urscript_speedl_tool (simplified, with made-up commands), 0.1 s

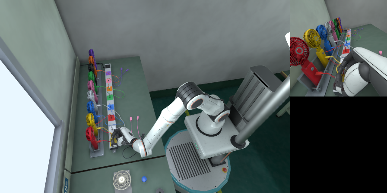R -235 1080 514, -78 62 -6, -8 0 100, 0, tips 26 57 153, 27 73 156, 10 61 96, -14 57 85, -30 57 77. Base. Camera 1137, -1 77 64, 100 1 0

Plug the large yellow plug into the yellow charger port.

speedl(in_tool([-0.009, 0.001, 0.006, 0.01, 0.03, -0.02]), a=5)
rq_move(255)
set_thumb([0.000, 0.000, 0.000])
set_index([0.000, 0.000, 0.000])
set_middle([0.000, 0.000, 0.000])
set_ring([0.000, 0.000, 0.000])
set_little([0.000, 0.000, 0.000])
set_base([0.000, 0.000, 0.00])
